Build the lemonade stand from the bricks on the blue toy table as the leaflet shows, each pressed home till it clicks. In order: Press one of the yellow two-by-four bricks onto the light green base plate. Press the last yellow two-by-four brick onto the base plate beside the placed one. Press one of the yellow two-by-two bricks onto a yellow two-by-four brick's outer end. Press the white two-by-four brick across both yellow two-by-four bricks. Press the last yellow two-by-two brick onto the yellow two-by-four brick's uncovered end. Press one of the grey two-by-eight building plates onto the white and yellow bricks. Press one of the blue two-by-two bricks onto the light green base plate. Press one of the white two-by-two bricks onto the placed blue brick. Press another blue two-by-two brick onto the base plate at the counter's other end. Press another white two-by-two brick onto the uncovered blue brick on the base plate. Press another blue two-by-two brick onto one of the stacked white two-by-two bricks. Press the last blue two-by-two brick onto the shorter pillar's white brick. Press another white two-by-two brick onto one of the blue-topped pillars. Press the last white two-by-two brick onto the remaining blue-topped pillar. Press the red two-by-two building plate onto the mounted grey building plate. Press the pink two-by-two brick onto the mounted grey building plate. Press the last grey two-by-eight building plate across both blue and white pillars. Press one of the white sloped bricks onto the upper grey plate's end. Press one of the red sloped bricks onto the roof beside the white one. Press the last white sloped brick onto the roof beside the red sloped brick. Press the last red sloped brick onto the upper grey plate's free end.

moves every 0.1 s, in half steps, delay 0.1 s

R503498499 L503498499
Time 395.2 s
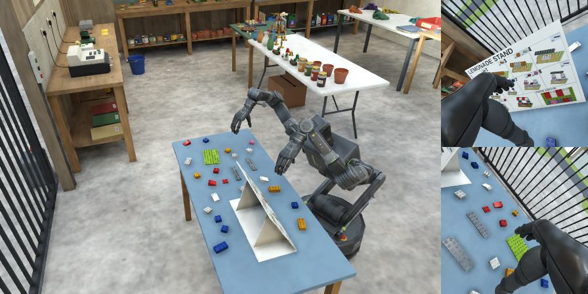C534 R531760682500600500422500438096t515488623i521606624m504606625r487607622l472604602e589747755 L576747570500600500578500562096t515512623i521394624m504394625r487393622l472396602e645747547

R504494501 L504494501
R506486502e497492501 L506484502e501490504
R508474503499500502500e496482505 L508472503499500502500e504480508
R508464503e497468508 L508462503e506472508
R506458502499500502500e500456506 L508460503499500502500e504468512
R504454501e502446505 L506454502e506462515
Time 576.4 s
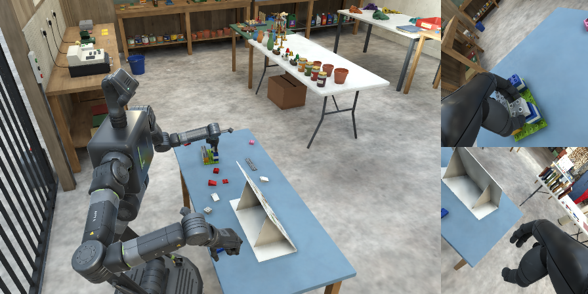C534 R502724424500600500584500555048t514515624i524578625m506578625r490540566l478539560e410696396 L487791677501600501519501402026t516474624i525434625m507434625r490457556l478458551e414750634

hold
hold
L498504500500498500500
L498510500500496502500
L500512500
L502510502
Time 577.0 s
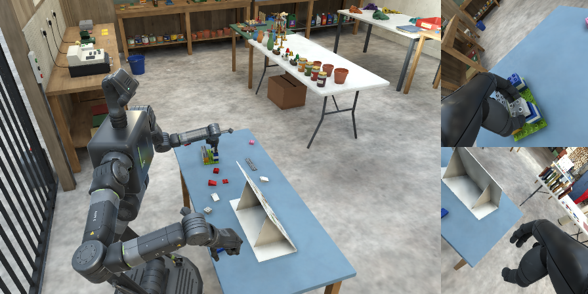C534 R502724424500600500584500555048t514515624i524578625m506578625r490540566l478539560e410696396 L486792677500600501520501402026t516474624i525434625m507434625r490457556l478458551e415751634

L500508500
L498508500
hold
hold
hold
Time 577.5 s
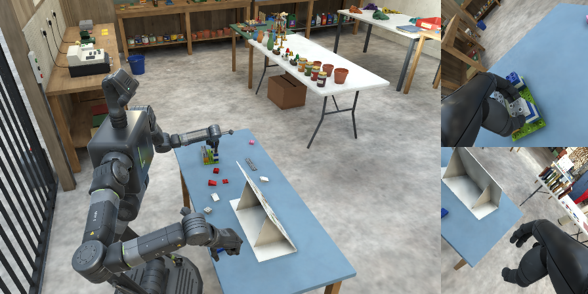C534 R502724423500600500584500555048t514515624i524578625m506578625r490540566l478539560e410696396 L487794677500600501520501402026t516474624i525434625m507434625r490457556l478458551e415751633

L500508500498500500500e498496504
L498516500496500500500
L498522498
L498526498
L498522498498500502500
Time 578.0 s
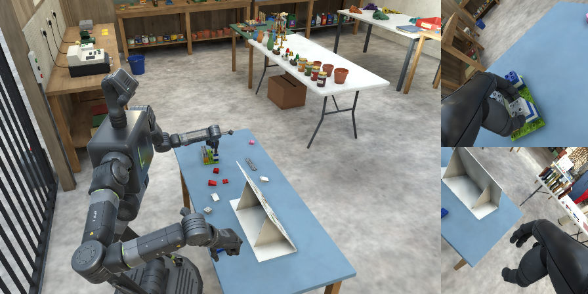C534 R502724423500600500584500555048t514515624i524578625m506578625r490540566l478539560e410696396 L487795677500600500520500402026t516475624i525434625m507434625r490457556l478458551e415750634

hold
hold
L498510498498500502500t502475492i498513496m499512495
L500502500t501491498i499504499m500504499
L500502500t500501500i500499500m500499500
L500500500500500500500t500501500i500499500m500499500
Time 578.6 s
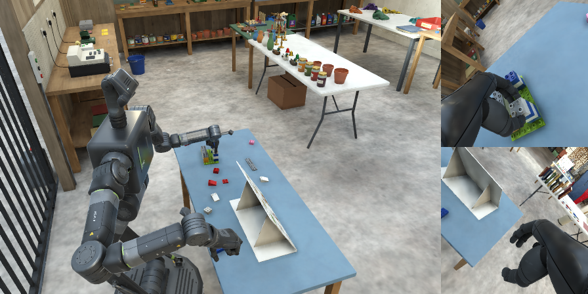C534 R502724423500600500584500555048t514515624i524578625m506578625r490540566l478539560e410696396 L487795677500600500520500402027t516475624i525434625m507434625r490457556l478458551e415750634

L500492500t500501500i500498500m500498500
L500478500t500501500i500498500m500498500
L500454500500510500500t500505500i500495500m500495500r500501501l500501501
L500438494500522500500t500508500i500491500m499491500r500501502l500501504
L496446460500542500500t500506500i499492500r500502506l500501503
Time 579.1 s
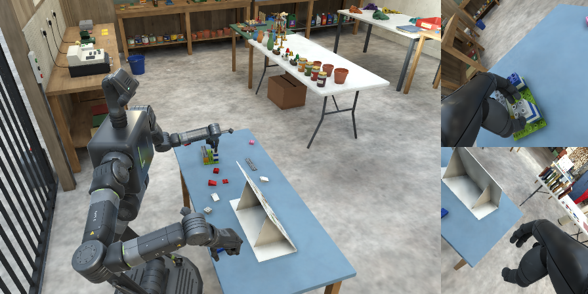C534 R502724424500600500584500555048t514515624i524578625m506578625r490540566l478539560e410696396 L487791677500600500518500402034t516479624i525430625m507430625r490457556l478459551e414750635

L495468422500556500500r500501504l501501506e436494512
L492490394500566500500t499500500r500501506l501501504
L492504390498566500500r500501505l501501503
L492514386498566500500r500501503
L494516388498566500500r500500502l500500501e446488506
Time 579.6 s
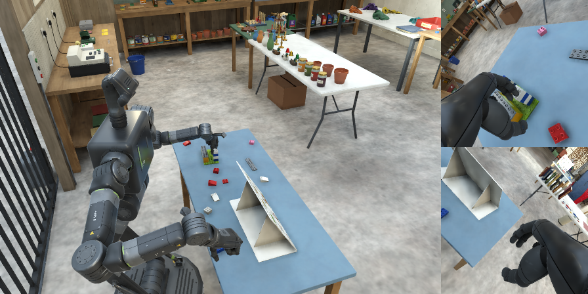C534 R502724423500600500584500555048t514515624i524578625m506578625r490540566l478539560e410696396 L485784658500600500472500404047t515484624i524422625m506422625r490460564l479461558e400748637

L494516388498566500500e454482512
L494516390498566500500e462482513
L494518388498568498500e472482513
L494518388498568498500e483482515
L494516388500566500500e495484516
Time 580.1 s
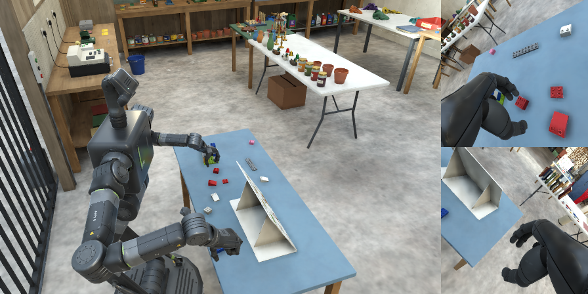C534 R502724423500600500584500555048t514515624i524578625m506578625r490540566l478539560e410696396 L483788630500600500424500435047t515484624i524422625m506422625r490460566l478461559e389745639

L496516388500566500500e507486516
L496516390498566500500e517490515
L496516390498566500500e525494515
L496516390498566500500
L496518390498566500500
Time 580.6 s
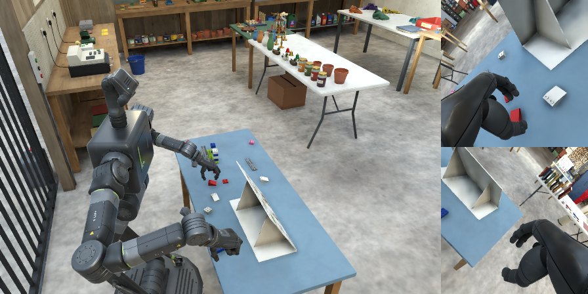C534 R502724423500600500584500555048t514515624i524578625m506578625r490540566l478539560e410696396 L481792601500600500401500488047t515484624i524422625m506422625r490460566l478461559e391742643

L496518390498568500500
L496520390498568500500
L496524394498566500500
L496532400498562500500
L497538424498550498500
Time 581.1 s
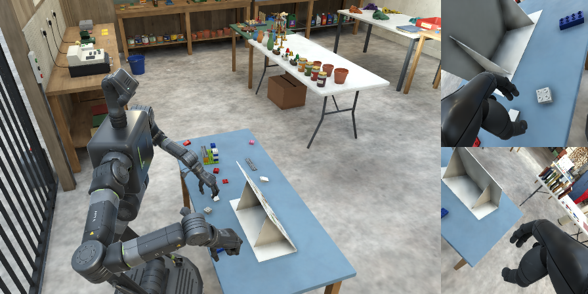C534 R502724423500600500584500555048t514515624i524578625m506578625r490540566l478539560e410696396 L479797573500600500411500545047t515484624i524422625m506422625r490460566l478461559e404745642

L500540452500534498500
L501528480500518500500
hold
L502500504498500500500
hold
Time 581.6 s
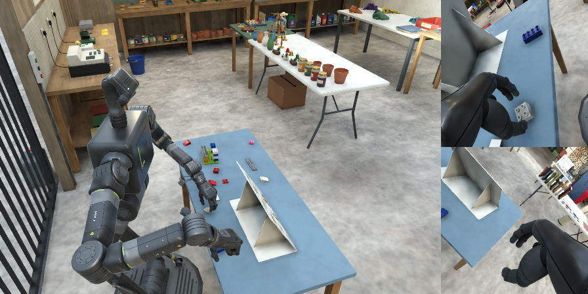C534 R502724423500600500584500555048t514515624i524578625m506578625r490540566l478539560e410696396 L478804561500600500426500567047t515484624i524422625m506422625r490460566l478461559e412747638

hold
L502518504t500495500i500505500m500505500
L504532506
L502536506t500495500i500505500m500505500
L502524504t500496500i500505500m500505500
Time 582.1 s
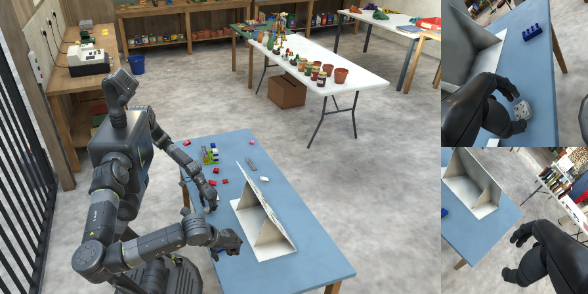C534 R502724423500600500584500555048t514515624i524578625m506578625r490540566l478539560e410696396 L479807561500600500426500567040t515481624i524426625m506426625r490460566l478461559e412748638

L500514502t500496500i500505500m500505500
Lt500496500i500505500m500505500
Lt500496500i500505500m500505500
Lt500499500i500501500m500501500
Lt501487497i499505499m500505498r500500499l501500499
Lt502474492i498511496m499511495r500500497l501500497
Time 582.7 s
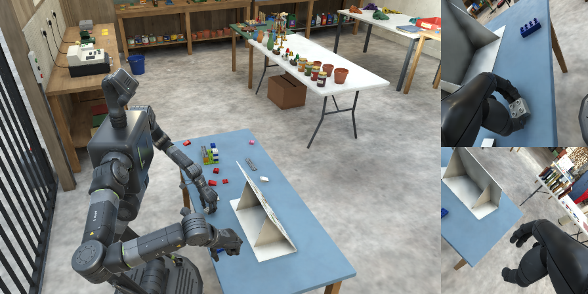C534 R502724423500600500584500555048t514515624i524578625m506578625r490540566l478539560e410696396 L479811562500600500426501567029t515477625i524433626m506433626r490460566l478461559e411748637

Lt504466487i498516494m499516493
Lr500500497l501500497
Lt503467487i498517494m500516493r500500497
Ll501499498
Lr500500497l500500498
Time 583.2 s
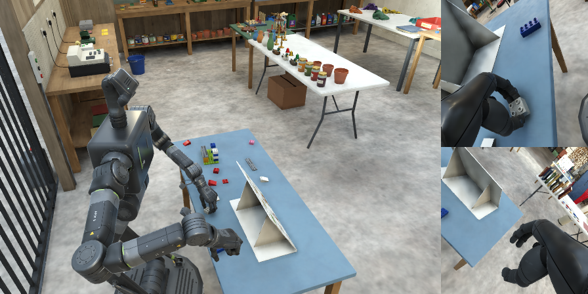C534 R502724423500600500584500555048t514515624i524578625m506578625r490540566l478539560e410696396 L479811562500600500426500567026t515474624i523433625m506433625r490460562l479461555e411748637

L502482502500494500500
L502452502500486500500r500499497l500500498
L500414502500470500500
L500388506500456500500
L501386532500444502500i499517495r500499498l500499499
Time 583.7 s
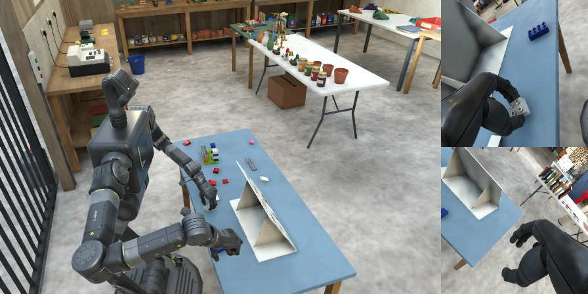C534 R502724423500600500584500555048t514515624i524578625m506578625r490540566l478539560e410696396 L479802562500600500419500559026t515474624i523433625m507433625r490459558l479460553e409749637

L503404572500440502500
L504438608502438500500
L503468628502438500500m498517493r499498499l500499499
L503490636502438500500
L503500640500438502500e449468530
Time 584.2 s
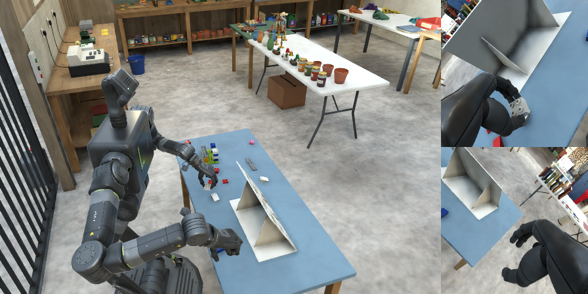C534 R502724423500600500584500555048t514515624i524578625m506578625r490540566l478539560e410696396 L480782580500600499401500512026t515474624i525434625m507433625r490458556l478459551e400747638

L503504638500438502500e455472522
L505504640502440500500e460478514
L505506640502440500500e466488503
L503506640502438500500e476494499
L503506640502436502500
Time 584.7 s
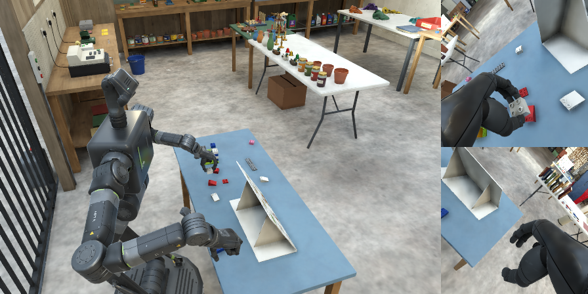C534 R502724423500600500584500555048t514515624i524578625m506578625r490540566l478539560e410696396 L480782614500600499408500461026t515474624i524434625m506433625r490457556l478458551e388741643

L503504640502438502500
L505506638502438500500
L505506638502438500500e520510497
L505506638502438500500e532508501
L503502642502438502500e542506504
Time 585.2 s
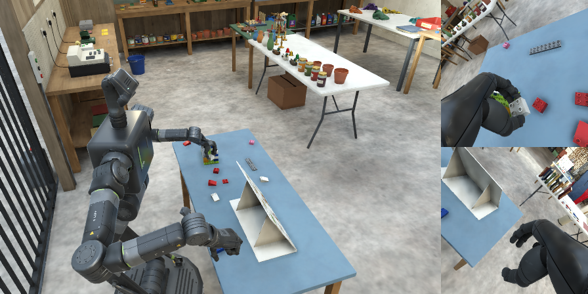C534 R502724423500600500584500555048t514515624i524578625m506578625r490540566l478539560e410696396 L481783648500600500441500419026t515474624i524434625m506433625r490457556l478458551e388743641

L503504640500438502500e552506504
L503504638500438500500e560504508
L505508636502440500500e568498511
L505514634502440500500e579494513
L504522614502448500500t505467487i497517494
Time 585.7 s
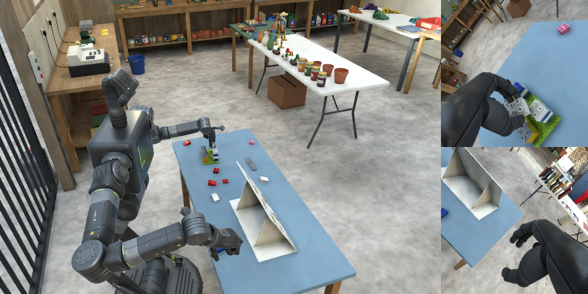C534 R502724424500600500584500555048t514515624i524578625m506578625r490540566l478539560e410696396 L482785683500600499490499400026t515474624i524434625m506433625r490457556l478458551e402743643

L501534580502462500500
L500532544502478500500
hold
L500504502
hold
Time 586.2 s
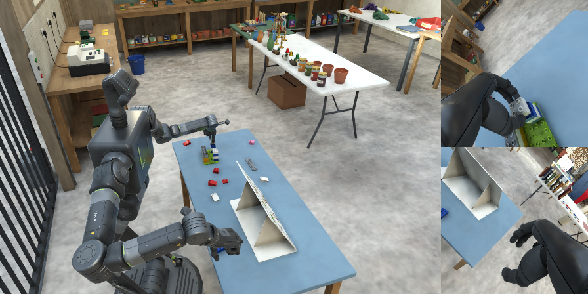C534 R502724424500600500584500555048t514515624i524578625m506578625r490540566l478539560e410696396 L482791701500600499519499402026t516474624i524433625m506434625r490457556l478458551e414743644

L500500500
hold
L500506500502502500500
L500512500502506500500
L500514498t503467487
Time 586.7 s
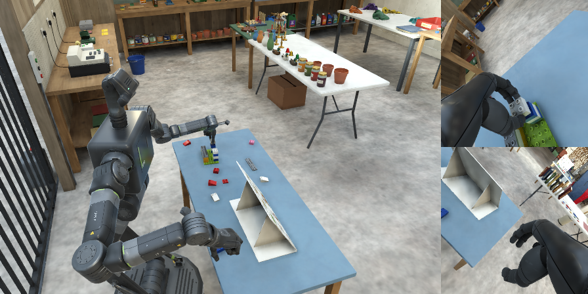C534 R502724424500600500584500555048t514515624i524578625m506578625r490540566l478539560e410696396 L482792701500600500519500402026t516474624i524433625m506434625r490457556l478458551e414743644

L500510500
L500508500
L500506500
L500506498
hold
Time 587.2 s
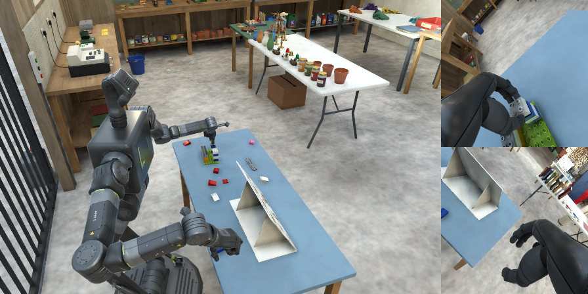C534 R502724423500600500584500555048t514515624i524578625m506578625r490540566l478539560e410696396 L482794701500600501517501401026t515474624i524433625m506433625r490457556l478458551e413743643

hold
L500502498500498500500
L500498498
L500500498500498500500
hold
L500502500
L500504500
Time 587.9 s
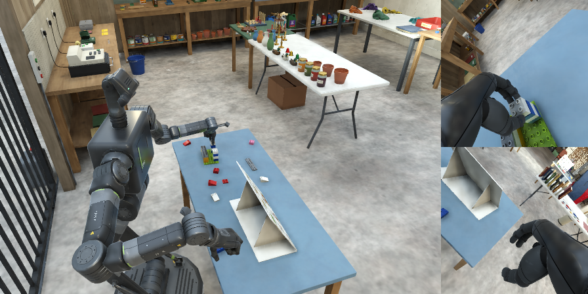C534 R502724424500600500584500555048t514515624i524578625m506578625r490540566l478539560e410696396 L482794700501600501518501402026t515474624i524433625m506434625r490457556l478458551e413743643

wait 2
L500510500496500500500
L498518500
L498524498496498502500t502467487
L498526498496500502500
L498524498496500502500m500515494
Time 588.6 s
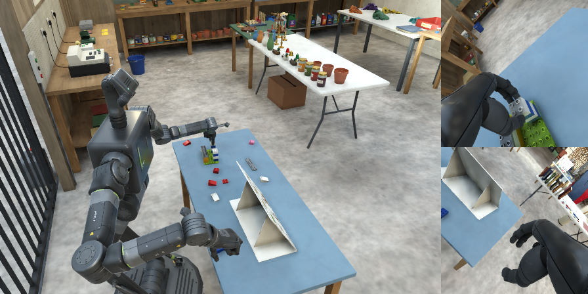C534 R502724423500600500584500555048t514515624i524578625m506578625r490540566l478539560e410696396 L482795701501600500518500402026t515474624i524434625m506434625r490457556l478458551e414744643

hold
hold
L498512498498500500500t503474492i499512497m499512496
L500502500500500500500t501491498i499504499m499504499
L500500500t500501500i500499500m500499500
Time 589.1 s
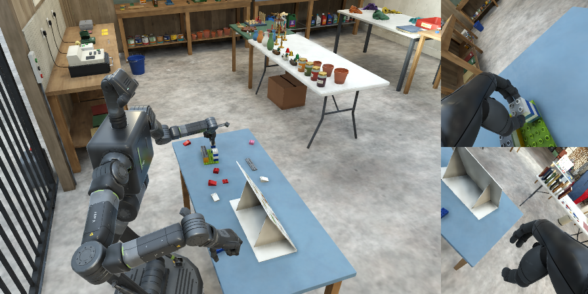C534 R502724423500600500584500555048t514515624i524578625m506578625r490540566l478539560e410696396 L482795701501600500518499402026t515474624i524434625m506434625r490457556l478458551e414744643

L500500500i500499500
L500492500t500501500i500498500m500498500
L500482500t500501500i500498500m500498500
L500470500t500506500i500494500m500494500r500501501l500501501
L500466500t500509499i500491500m500491500r500501502
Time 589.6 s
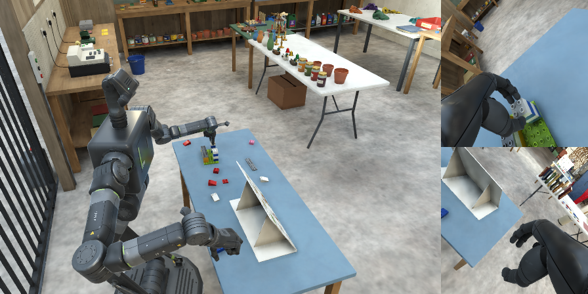C534 R502724424500600500584500555048t514515624i524578625m506578625r490540566l478539560e410696396 L482793701501600500518500402032t515478624i524430625m506431625r490457556l478458551e414743643

L502466500500500502500t500506500i500493500r500502506l500501504
L500470500r500501504l501502505
L502480500502500502500r500501507l501501506
hold
Lr500501503
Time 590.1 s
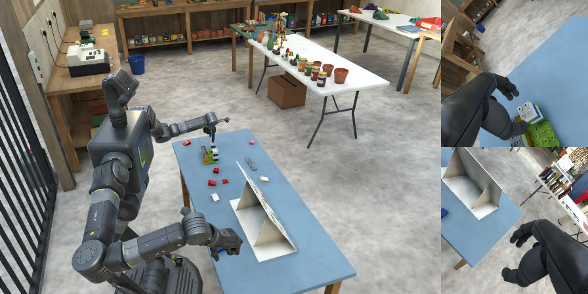C534 R502724424500600500584500555048t514515624i524578625m506578625r490540566l478539560e410696396 L482786701500600501518501402048t515485624i524422625m506422625r490459564l478461557e413742645

Lr500500501l501500501
Lr500500501l501500501
Li500498501m500501500
Lt500506501i498491502m499510497
Lt500516501i495482501m499528479
Lt500523499i493479498m499529464
Lt500520498i494483497m499520462
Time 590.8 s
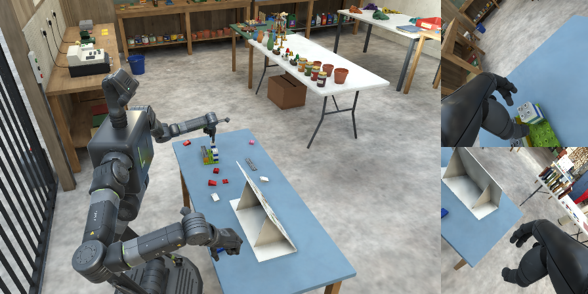C534 R502724424500600500584500555048t514515624i524578625m506578625r490540566l478539560e410696396 L482786701500600501518501402056t515496626i520407627m506444610r490460566l479461559e414742645

Lm500505475
Lm501503490
Lm501501494
Lm501501496
hold
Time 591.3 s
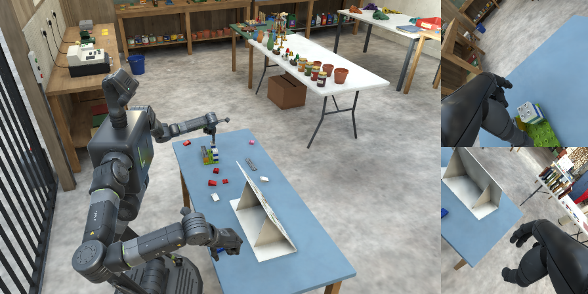C534 R502724424500600500584500555048t514515624i524578625m506578625r490540566l478539560e410696396 L482786701500600501518501402071t515512623i516395624m506457576r490460566l479461559e414742645

L500498500500502500500t500493501i499507501
L502488492500514500500t500487501i499513501e482492509
L503476482500530500500t500486500i500516497
L509472464500546500500t500488494i500513491
L514478447498556500500t500488487i501513483
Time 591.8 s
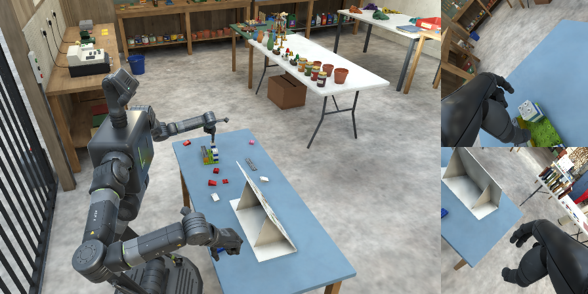C534 R502724424500600500584500555048t514515624i524578625m506578625r490540566l478539560e410696396 L483784698500600501505501400048t515497624i515412623m506457575r490460566l479461559e410741646

L518484435498562500500t501489485i501510487
L517490433500564500500t500495491i501503493
L517496433500564500500t500497496i500498500e452484510
L517498433498564500500t500495497i500503498m500500499r500500499e458478514
L519498433498562498500t500499498i500501499r501500500e465476515
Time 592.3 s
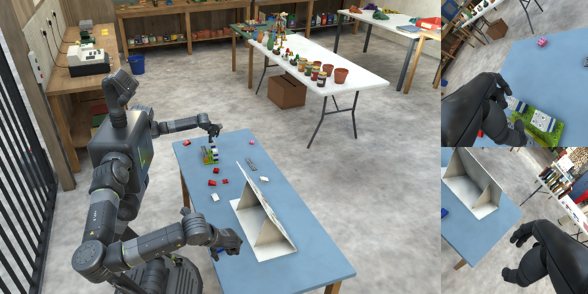C534 R502724424500600500584500555048t514515624i524578625m506578625r490540566l478539560e410696396 L487781682499600501452501412031t516485608i516422608m506457575r490460566l479461559e398739648

L519498433498564498500t500498499i500503499r501500500
L519500431498564500500i500500501r500500501
L517500433498564500500t500499500m500500501r499500500
L517500433500564500500
L517498433500564498500
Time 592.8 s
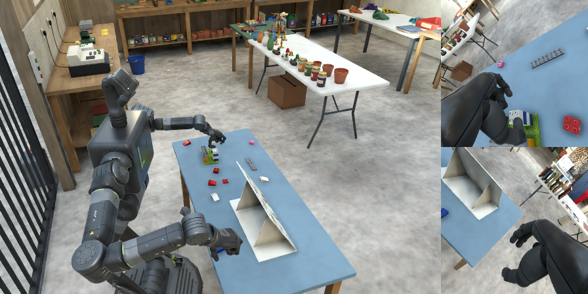C534 R502724424500600500584500555048t514515624i524578625m506578625r490540566l478539560e410696396 L491781665500600500413500451027t516482607i516424608m506457574r490460566l479461559e391732652

L519500433498564500500
L519500433498564500500
L519498433498564500500
L519500433498564500500
L520502435498562500500
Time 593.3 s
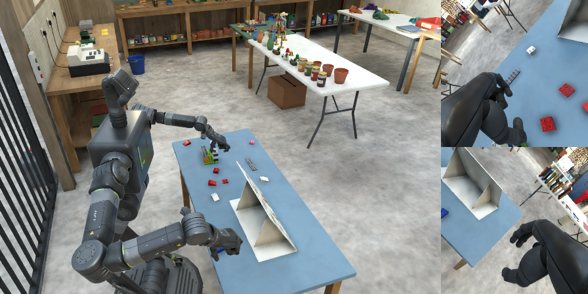C534 R502724424500600500584500555048t514515624i524578625m506578625r490540566l478539560e410696396 L495781648500600501400500505027t516482607i516424608m506457575r490460566l479461559e394722659

L520506435498564500500
L518512437498564500500
L518522441500562500500
L516534445500562500500
L514544451498564500500
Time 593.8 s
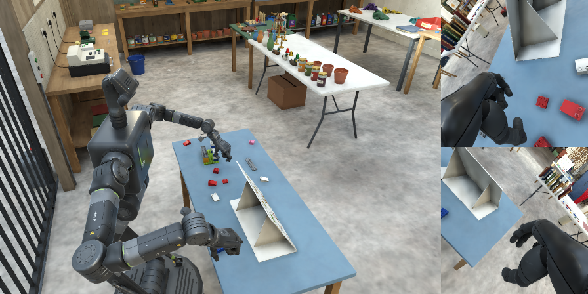C534 R502724424500600500584500555048t514515624i524578625m506578625r490540566l478539560e410696396 L499784632500600501418499557027t516482607i516424608m506457575r490460566l479461559e406717662

L511554462498566500500
L509560470498566498500
L505564480500564498500
L504564490500562500500
L502558496500550500500
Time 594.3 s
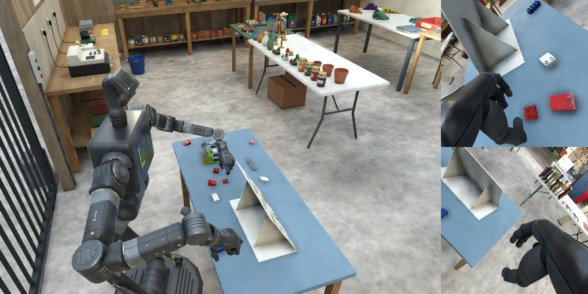C534 R502724424500600500584500555048t514515624i524578625m506578625r490540566l478539560e410696396 L502799623500600500460500592027t516482607i516424608m506457575r490460566l479461559e420731653

L502548498500536500500
L500528500502518500500
hold
L498500502
L498500502500500500500
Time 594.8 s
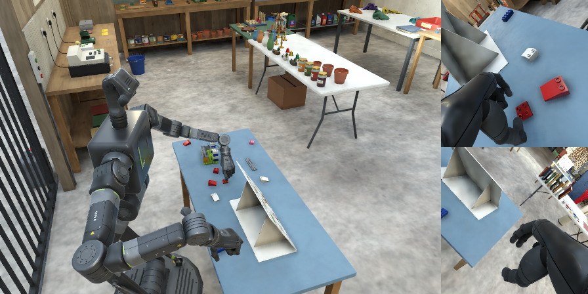C534 R502724424500600500584500555048t514515624i524578625m506578625r490540566l478539560e410696396 L502807623500600500482500598027t516482607i516424608m506457575r490460566l479461559e429736646

hold
hold
L500520502t501495500i501505500
L500540502500500498500
L500544500i501505500
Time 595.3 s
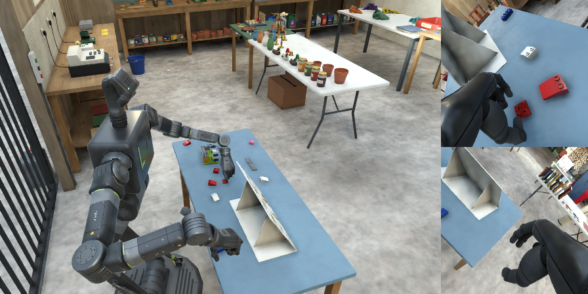C534 R502724424500600500584500555048t514515624i524578625m506578625r490540566l478539560e410696396 L502810623500600500482500598023t516479607i517427608m506457575r490460566l479461559e429736646

L500532500i500505500
L500520500i500505500
L500512500t500498500i500505500
L500506502t501496500i501505500
L500502502t500498499i500503499m500500499
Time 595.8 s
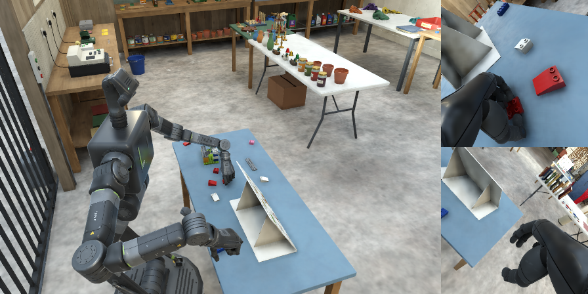C534 R502724423500600500584500555048t514515624i524578625m506578625r490540566l478539560e410696396 L502817623500600500482500598016t517476607i517434608m506457575r490460566l479461559e431739642

Lt501492497i502509496m500500497r500500497l500500498
Lt501485494i503514492
Lt501484494i503516492m500500497r500500497l501500497
Lt501483493i503518491m500500497r500500497
Lm500500497l501500498
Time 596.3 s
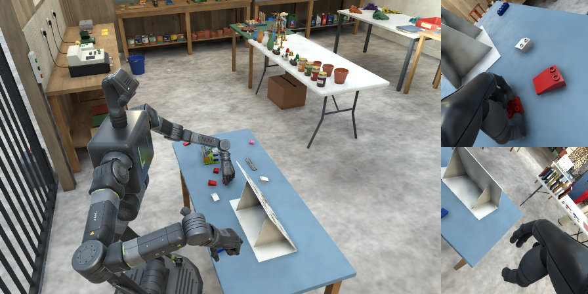C534 R502724423500600500584500555048t514515624i524578625m506578625r490540566l478539560e410696396 L502817623501600500482500598016t518475607i518433608m506457571r490460563l479461557e431739642

Lm500500497r500500497l500500498
Lm500500497l500500498
Lm500500497r500499497l500500498
hold
Lm500500497r500499498l500499498
hold
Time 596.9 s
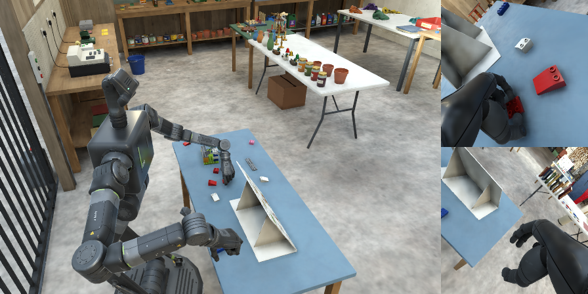C534 R502724423500600500584500555048t514515624i524578625m506578625r490540566l478539560e410696396 L502817623501600500482500598015t518475607i519433608m506457566r490459558l479460553e431739642

L498492500500496500500
L498472500500484502500m500499499r500499499l500499499
L500450502498468502500
L500438502498452502500
L498434502498440502500m500499500r499499499
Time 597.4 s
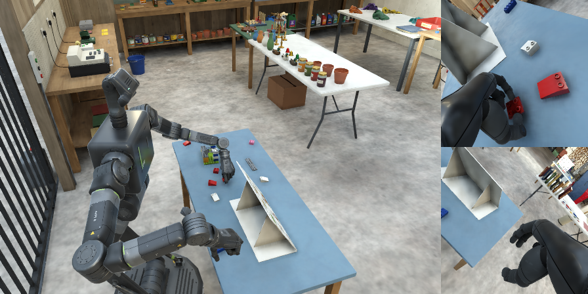C534 R502724424500600500584500555048t514515624i524578625m506578625r490540566l478539560e410696396 L502812623500600500471500596016t518475607i519434608m506456563r490458557l478459551e427738645

L498434500498436502500
L498434502498434502500
L498436504498434502500
L494438510498434500500
L489442520496434500500
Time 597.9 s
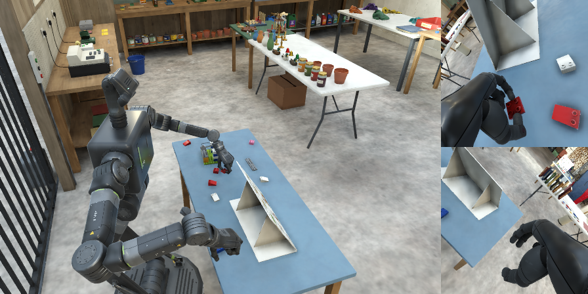C534 R502724424500600500584500555048t514515624i524578625m506578625r490540566l478539560e410696396 L502795624498600499426500567016t518475608i519434608m506455563r489458556l478459551e413729656

L481452533496434500500
L476466545496434502500e444484508
L470480551496434502500e438510490
L468492555496434502500
L468502557498434502500
